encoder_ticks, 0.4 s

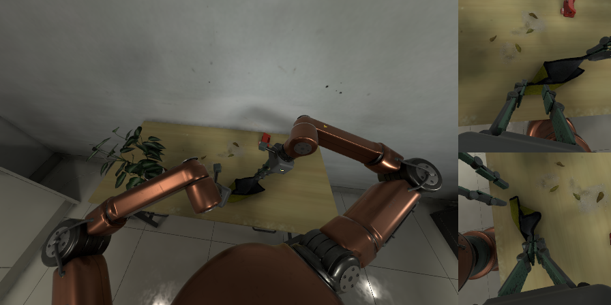R joints -30 90 60 129 -72 81 -17, 403 -345 147, 25 25 -94, 76 -65 3, 2. L joints 99 23 -56 110 -110 88 41, 455 -187 126, 28 -38 -88, -88 -47 -7, 40. Torso joints 188. Camera 225 -45 743, 48 -36 -80, -60 -80 0
1701,3067,2729,3515,1232,2965,1854,2,3173,2311,1406,3298,801,3054,2514,40,188

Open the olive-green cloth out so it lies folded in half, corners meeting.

1745,3206,2822,3441,1340,3069,1961,0,3046,2466,1493,3435,874,2930,2319,40,188
